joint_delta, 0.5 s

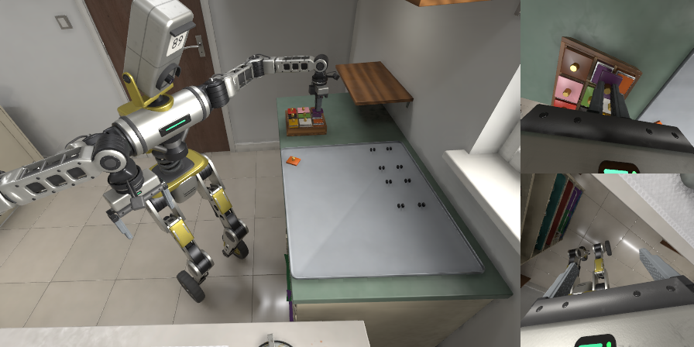R joints 130 65 -106 126 -64 97 -120, 319 -244 243, 0 0 -100, 0 -100 0, 110. L joints 98 107 -95 80 87 -93 24, 231 662 109, 0 0 -100, 78 -63 0, 13. Torso joints 412. Base. Camera 839 -335 753, -54 51 -67, 74 67 -8

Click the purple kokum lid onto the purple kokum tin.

L523506459477494521472487 B500500500
